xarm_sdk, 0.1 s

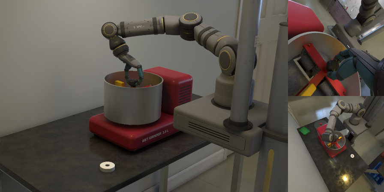R 454 99 233, 0 0 -100, -98 -19 0, 32, tips 13 16 104, 20 61 105, 5 60 105. Base. Camera -670 1234 731, 65 -69 -33, -72 -69 4
arm.set_servo_cartesian([454.4, 99.0, 232.6, -179.9, 0.0, -78.8])
arm.set_gripper_position(338)
arm.move_thumb(13.0, 16.0, 104.4)
arm.move_index(20.4, 61.1, 105.2)
arm.move_middle(5.2, 60.1, 104.9)
base.move(0.0, 0.0, 0.0)

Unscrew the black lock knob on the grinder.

arm.set_servo_cartesian([455.2, 99.3, 233.3, -179.9, 0.0, -43.8])
arm.set_gripper_position(183)
arm.move_thumb(14.1, 34.5, 100.3)
arm.move_index(19.2, 48.3, 102.3)
arm.move_middle(5.1, 50.9, 102.2)
base.move(0.1, 0.0, 0.0)
